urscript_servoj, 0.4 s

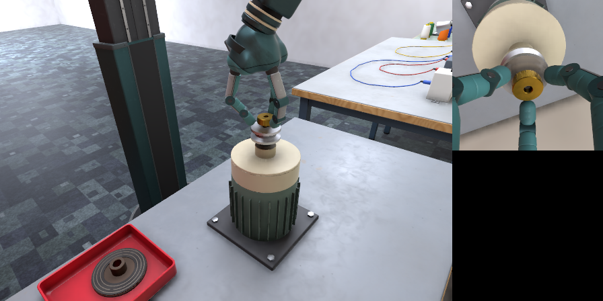R joints 24 50 40 -26 -107 -60, 550 -239 999, 13 8 -99, 84 52 15, 39, tips 0 -28 152, 24 14 152, -24 14 152. Torso joints 830. Base. Camera 774 -670 1224, -51 68 -53, 82 57 -5
servoj([0.4185, 0.8745, 0.6995, -0.4617, -1.8711, -1.0434])
rq_move(188)
set_thumb([0.000, -0.028, 0.152])
set_index([0.024, 0.014, 0.152])
set_middle([-0.024, 0.014, 0.152])
set_torso([0.830])
set_base([0.000, 0.000, 0.0000])

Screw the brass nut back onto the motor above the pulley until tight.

servoj([0.4095, 0.7138, 1.0235, -0.5006, -1.5238, -1.9878])
set_index([0.023, 0.013, 0.152])
set_base([0.000, 0.000, 0.0001])
